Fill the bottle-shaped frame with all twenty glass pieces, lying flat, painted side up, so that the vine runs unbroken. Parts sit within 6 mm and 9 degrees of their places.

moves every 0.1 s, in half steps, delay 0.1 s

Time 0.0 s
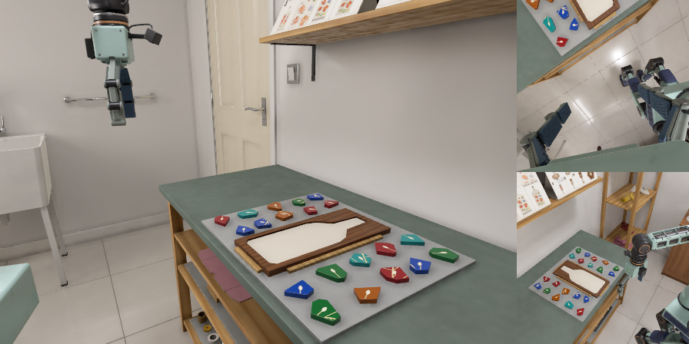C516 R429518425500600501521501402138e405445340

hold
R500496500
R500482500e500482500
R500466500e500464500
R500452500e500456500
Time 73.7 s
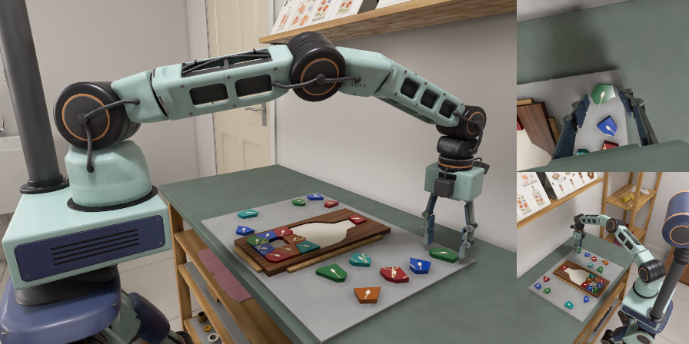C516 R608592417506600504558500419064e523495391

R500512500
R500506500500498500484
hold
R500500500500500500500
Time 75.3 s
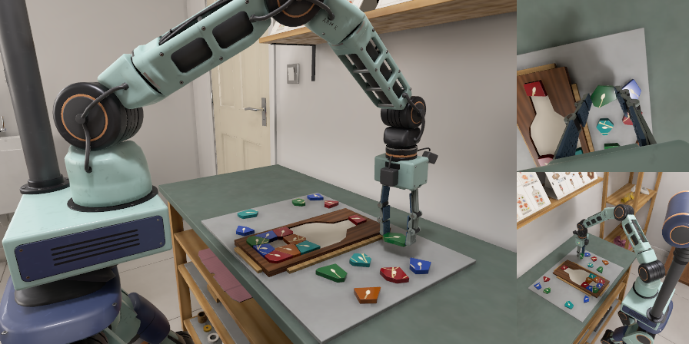C516 R579586424507600503554499416054e513467388

R386498525
R384500527499504504500
R384502527500506503500
R390506523500506503500
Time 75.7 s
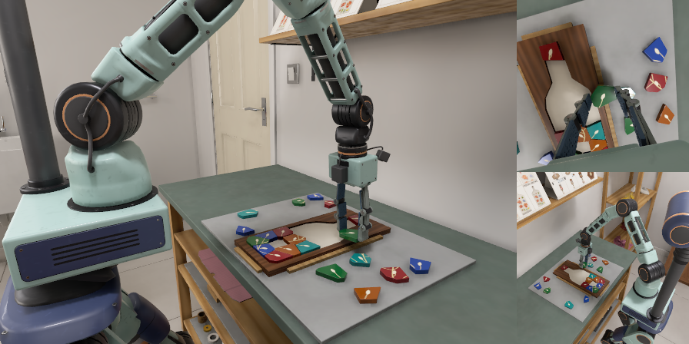C516 R554586429507600503551499414054e503453392

R413510518500504503500
R445510511
R474508506
hold
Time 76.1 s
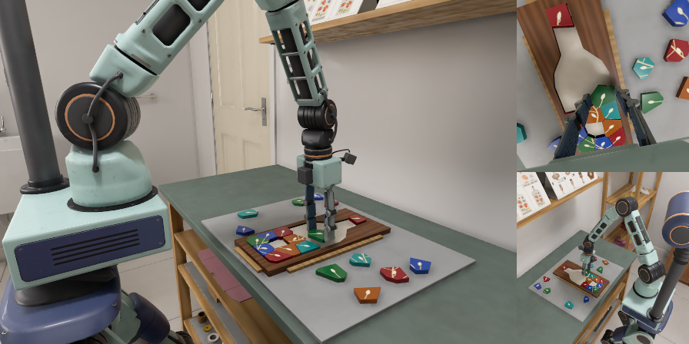C516 R538588433506600503548500412054e496446398

hold
hold
R503502500
R503504500
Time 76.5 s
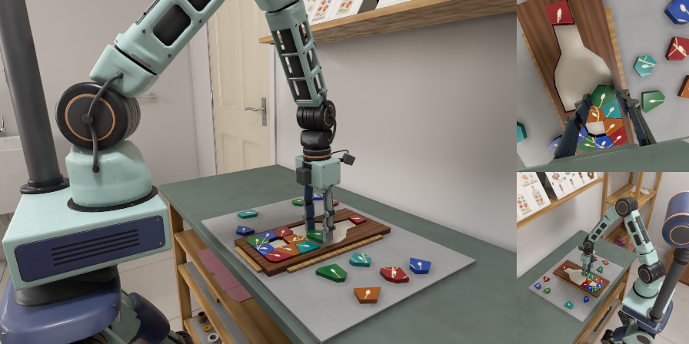C516 R537588433506600503548500412054e496446398

R502508501
R500510500
R498512499
R498514496
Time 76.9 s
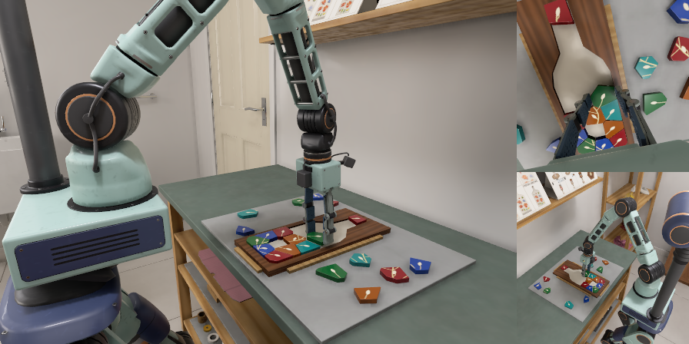C516 R538590433506600503548500413054e497447399

R500510497
R498504499500500500510
R498502499500500500507
hold
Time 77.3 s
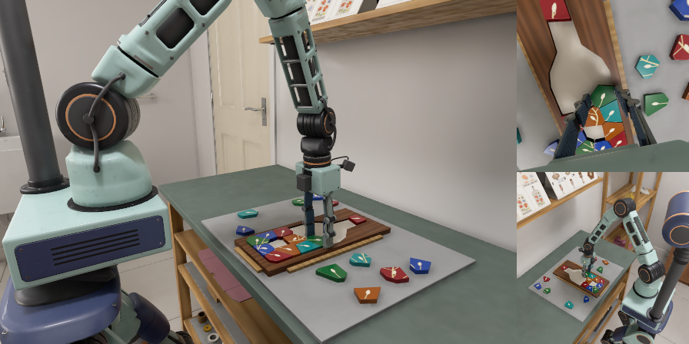C516 R537592432506600503549500413060e498448399

R500500500
R500496500
R500484500
R499472502500498500483
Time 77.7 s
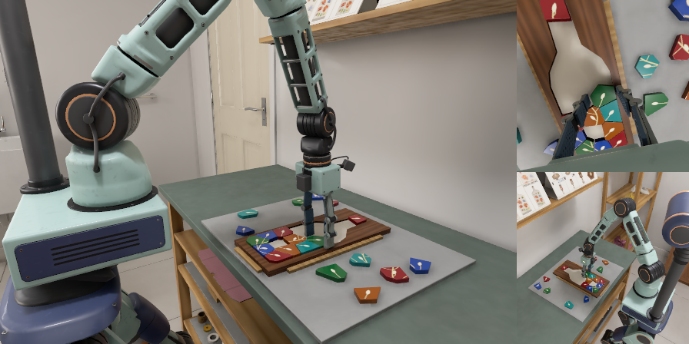C516 R537592432506600503548500413061e498448399

R490474505500488500500
R478484510500474500500
R459490520499450502500
R443492530499428502500e495494488
